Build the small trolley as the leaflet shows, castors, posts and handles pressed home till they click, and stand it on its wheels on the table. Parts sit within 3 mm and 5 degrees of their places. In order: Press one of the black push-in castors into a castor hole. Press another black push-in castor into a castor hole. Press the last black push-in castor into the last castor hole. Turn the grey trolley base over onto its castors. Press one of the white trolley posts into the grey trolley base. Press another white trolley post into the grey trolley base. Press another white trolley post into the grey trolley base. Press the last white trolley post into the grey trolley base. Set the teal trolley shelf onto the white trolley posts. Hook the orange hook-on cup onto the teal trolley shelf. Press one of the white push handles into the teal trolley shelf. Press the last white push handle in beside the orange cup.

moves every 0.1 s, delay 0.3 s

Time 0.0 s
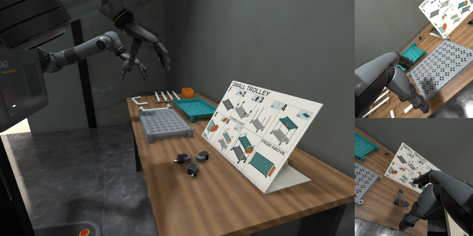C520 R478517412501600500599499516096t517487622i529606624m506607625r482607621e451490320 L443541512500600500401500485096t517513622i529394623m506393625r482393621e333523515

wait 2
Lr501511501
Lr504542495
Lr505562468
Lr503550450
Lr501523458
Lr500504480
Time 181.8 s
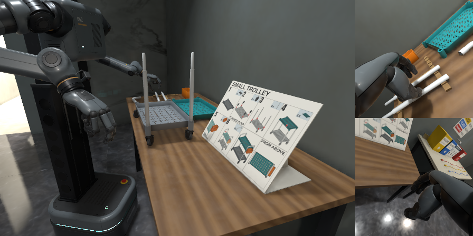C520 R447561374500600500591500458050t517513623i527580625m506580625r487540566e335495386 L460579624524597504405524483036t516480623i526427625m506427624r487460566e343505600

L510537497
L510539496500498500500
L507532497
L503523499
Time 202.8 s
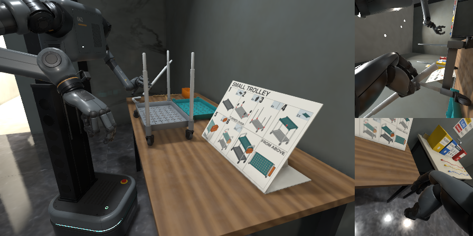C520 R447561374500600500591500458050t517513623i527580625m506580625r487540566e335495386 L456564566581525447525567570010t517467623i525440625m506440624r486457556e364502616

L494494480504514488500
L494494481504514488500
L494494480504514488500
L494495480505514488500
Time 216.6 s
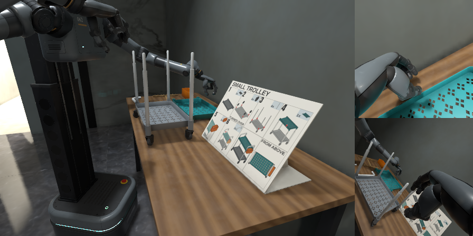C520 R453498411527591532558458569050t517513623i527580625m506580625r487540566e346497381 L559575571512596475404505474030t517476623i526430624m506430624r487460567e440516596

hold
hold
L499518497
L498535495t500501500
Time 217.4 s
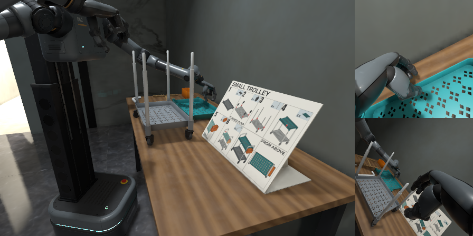C520 R453498411527591532558458569050t517513623i527580625m506580625r487540566e346497381 L558587568508596475405500470030t517476623i526430624m506430624r487460567e443519590

L500509499t500497500i500504500m500504500r500500501
L500505500t500499501i500504500m500503501
Lt499502502i500503501m500502502
Lt500499501i500504501m500504501
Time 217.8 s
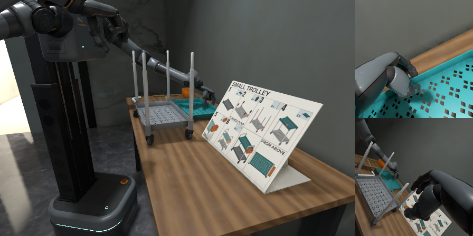C520 R453498411527591532558458569050t517513623i527580625m506580625r487540566e346497381 L558594568508596475405500469016t518467622i525435624m506435623r487460565e444521585

L500500500t500496500i500505500m500506500
Lt500495500i499507500m500506500
Lt500495500i500501499m500501499
Lt500496500
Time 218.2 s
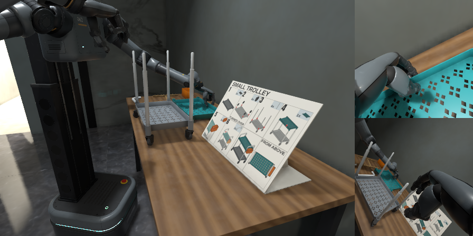C520 R453498411527591532558458569050t517513623i527580625m506580625r487540566e346497381 L558595568508597475405500469014t517468624i525438625m506438625r487460567e444521584

Lt500495500
Lt500495500m500499500
Lt500497499m500501500
Lt501486494i499507498m500507497r500500498
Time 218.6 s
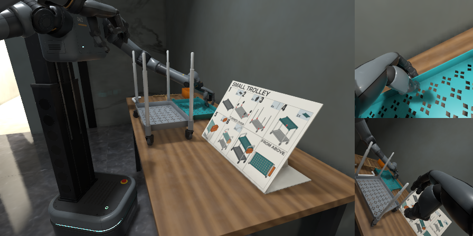C520 R453498411527591532558458569050t517513623i527580625m506580625r487540566e346497381 L558595568508597475405500469006t517463624i525441624m506440624r487460567e444521584

Lt503474487i499513495m500513494r500500497
L500498500t505468482i499517493m500517491r500500497
L500491500499500502500t505470483r500500497
L501485501499500505500r500500497
L503482501497500510500r500500497
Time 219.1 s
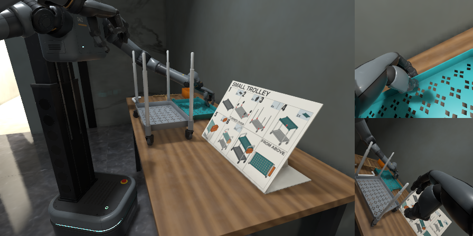C520 R453498411527591532558458569050t517513623i527580625m506580625r487540566e346497381 L558595568508597475405500469000t517457622i525442624m506441624r487460566e444522584

L503483502496500515500t506470483r500500497
L503484501495500517500
L503483500495500517500i499514494r500499497
L502474500495500515500
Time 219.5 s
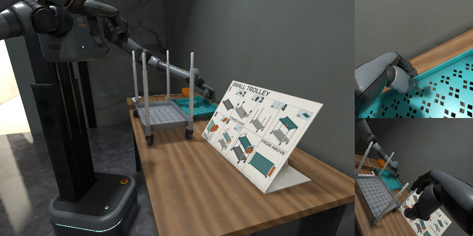C520 R453498411527591532558458569050t517513623i527580625m506580625r487540566e346497381 L558590569501596473405492469000t516457622i524443623m506442623r487460561e447518585

L501463500496500512500
L501454500t506468482m500515492r500499499
L500452501e498485522
L499469502e498489515
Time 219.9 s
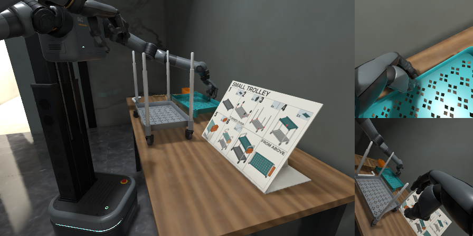C520 R453498411527591532558458569050t517513623i527580625m506580625r487540566e345497381 L558584569481592467409471471000t516458623i524444623m506442623r487459558e457509577

Le501494504
hold
hold
hold
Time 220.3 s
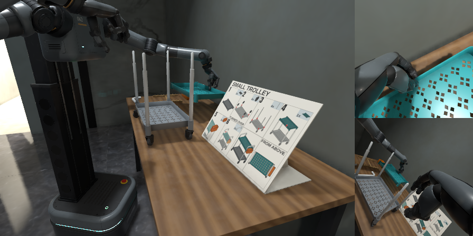C520 R453498411527591532558458569050t517513623i527580625m506580625r487540566e345497381 L558565569475590465411464471000t516458623i524443623m506442623r487458557e458503583

L498498500499500502500
R497499491 L499486499
R495500473 L501465496
R494500460 L502448494500501500500
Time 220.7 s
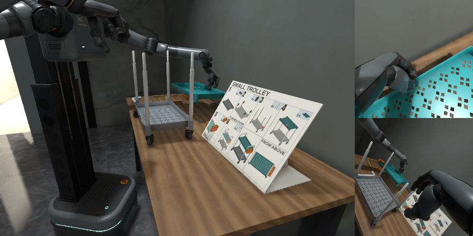C520 R453498411527591533558458569050t517513623i527580625m506580625r487540566e345497381 L558565568474590465411464472000t516458623i524444623m506442623r487458557e458502583

R492500456e504498498 L502443494
R492500457 L501444494
R492500458 L502445495499501500500
R493500458 L502445495
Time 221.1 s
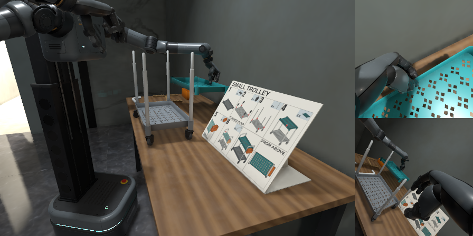C520 R452498401527590532558457569050t517513623i527580625m506580625r487540566e346499381 L559552567474590464411463472000t516458623i524443623m506442623r487458557e458499586

R493500458e509492494 L502446495
R494500467 L502445494500501501500
R497500484 L501445494t507468482m500515493r500499499
L500445493
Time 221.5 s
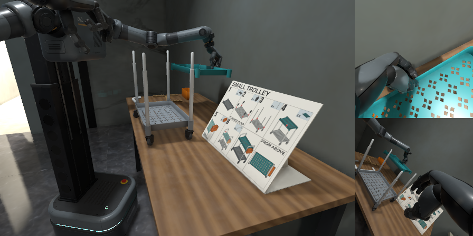C520 R448498383528590533558457569050t517513623i527580625m506580625r487540566e348498380 L559529565475590465411464473000t516458623i524444623m506442623r487458557e459491588

L499446492500501500500e507472492
L494449487
L488452480
L481459471499501500500
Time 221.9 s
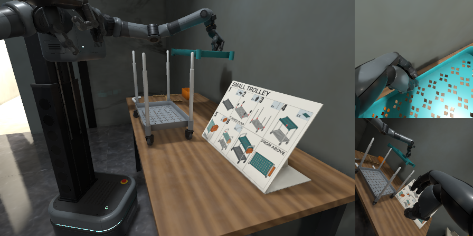C520 R447498374528590533558457569050t517513623i527580625m506580625r487540566e350496379 L559505562474590465410464474000t517458623i524444623m506442623r486457556e463481585

L475470465
L470482461
L467493459499501501500
L466500459499502501500
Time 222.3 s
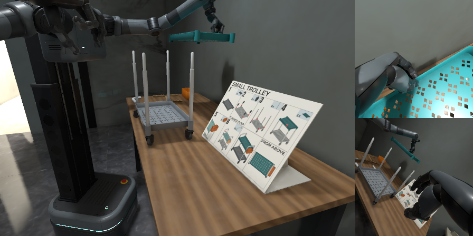C520 R447498374527591532558458569050t517513623i527580625m506580625r487540566e350496379 L554485554475591466409466475000t517458623i524443623m506443623r486457556e464473585

L465505458e496510505
L465507458499501501500
L464507458e498506502
L465507458499501501500e499498502
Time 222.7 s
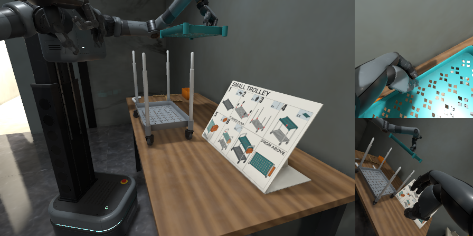C520 R447498374527591532558458569050t517513623i527580625m506580625r487540566e350496379 L541481536476591466409467476000t517458623i524444623m506443624r486457556e462477588

L465507458e502498497
L465507459500501501500e503493496
L465507459e505495492
L468507463499501501500e506500489
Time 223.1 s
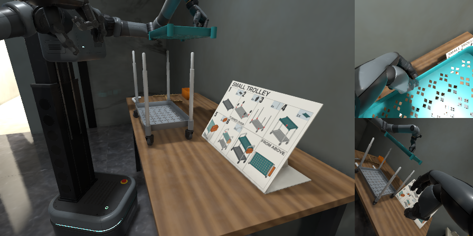C520 R447498374527591532558458569050t517513623i527580625m506580625r487540566e350496379 L526484519476591466408467477000t517458623i524444623m506443624r486457556e461479589

L474508469
L483507480
L493503492
hold
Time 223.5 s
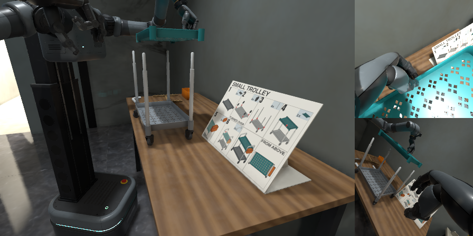C520 R447498374527591532558458569050t517513623i527580625m506580625r487540566e350496379 L512487503476591467408468477000t517458623i524443623m506443624r486457556e463478586

L500499501
hold
hold
hold
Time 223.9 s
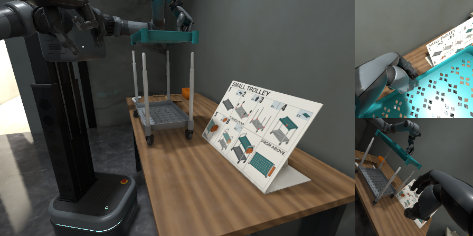C520 R447498374527591532558458569050t517513623i527580625m506580625r487540566e350496379 L507490496476591467408468478000t517458623i524444623m506443624r486457556e464479584

R499500500
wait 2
L498503503500501500500
L496508505501501500500
L494510507501500500500
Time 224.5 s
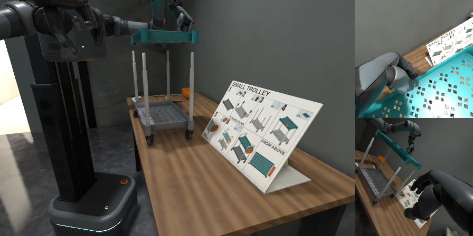C520 R447498374527591532558458569050t517513623i527580625m506580625r487540566e350496379 L507490496476591467408468478000t517458623i524444623m506443624r486457556e464479584

L494509506501500500500
L497505504
hold
hold
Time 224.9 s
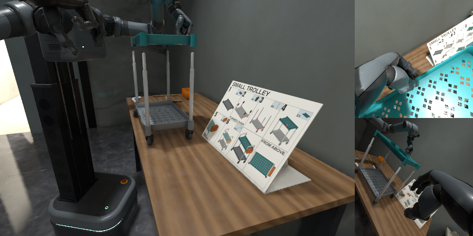C520 R447498374527591532558457569050t517513623i527580625m506580625r487540566e350496379 L505493498477592468407469478000t517458623i524443623m506443624r486457556e463480586

hold
hold
L500502500500500500500
L500505500
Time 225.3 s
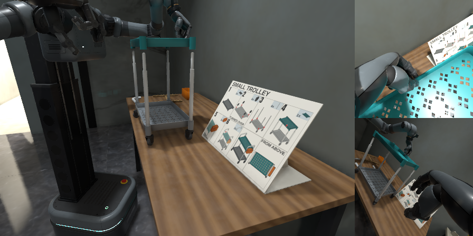C520 R447498374527591532558458569050t517513623i527580625m506580625r487540566e350496379 L505495499477592469407470478000t517458623i524444623m506443624r486457556e462481587

L500507500
L499507500t508467481
L499507500
L500507500
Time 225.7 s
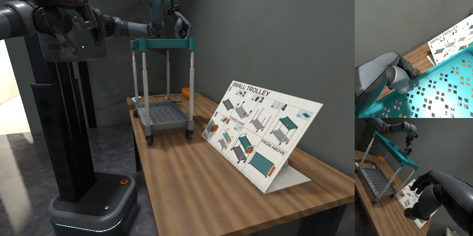C520 R447498374527591532558458569050t517513623i527580625m506580625r487540566e350496379 L505496499478592469407470478000t517458623i524444623m506443624r486457556e462482588

L500507500
L499506500
L499503500
hold
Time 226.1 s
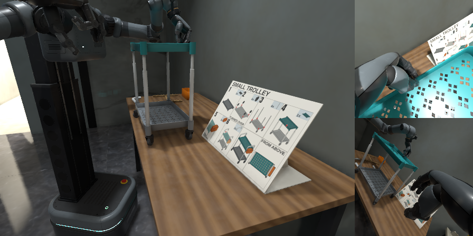C520 R447498374527591532558458569050t517513623i527580625m506580625r487540566e350496379 L505499499478592469407470478000t517458623i524444623m506443624r486457556e461483588

hold
L500506501
L500512501499500501500
L500515501
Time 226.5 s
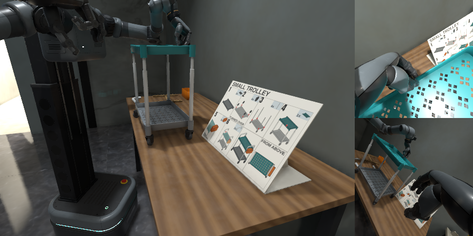C520 R447498374527591532558458569050t517513623i527580625m506580625r487540566e350496379 L505501498478592469407470478000t517458623i524444623m506443624r486457556e461484588

L500514501
L499515501
L499514500499500500500
L499512500
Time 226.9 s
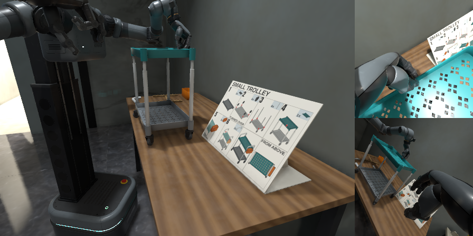C520 R447498374527591532558458569050t517513623i527580625m506580625r487540566e350496379 L505505499478592469407470478000t517458623i524443623m506443624r486457556e460486589

L500510501
L500508501
L500506500
hold
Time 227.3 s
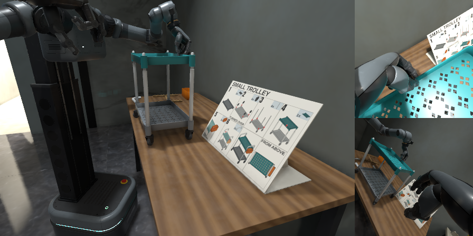C520 R447498374527591532558458569050t517513623i527580625m506580625r487540566e350496379 L505511499478592468407470479000t517458623i524444623m506443624r486457556e458489591

L499502500
R500500499
hold
Lt505474487i499510496m500511495
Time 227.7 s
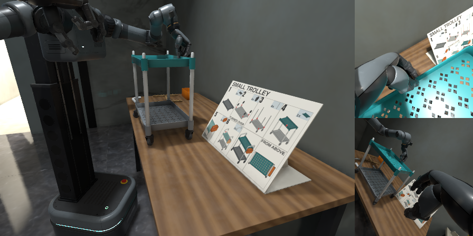C520 R447498374527591532558458569050t517513623i527580625m506580625r487540566e350496379 L505514499478592468407471479000t517458623i524444623m506443623r486457556e458490591

Lt501491497i500504499m500504499
Lt500501500i500499500m500499500
Lt500501500i500499500
L499502500500500500500t500501500i500498500m500497500
Lt500501499i500498500m500497500
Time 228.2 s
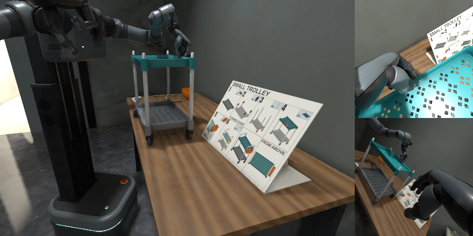C520 R447498374527591532558457569050t517513623i527580625m506580625r487540566e350496379 L505514499478592468407471479000t517459623i524443623m506443623r486457556e458490591

Lt500507499i501494500m500494500r500501502
L500500500t500512500i501488501m500492501r500501505
Li501490501m500494501r500501505
Li500496501m500498501r500501505
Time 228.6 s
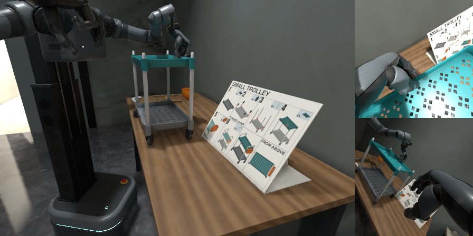C520 R447498374527591532558458569050t517513623i527580625m506580625r487540566e350496379 L505515499478592468407471479004t517461623i525441624m506440623r486457556e458490591

L500498500t500503500i500501500m500499500r500501505
L501490501t500502501i500502500r500501505
L501481502i500501500m500499500
L502477503
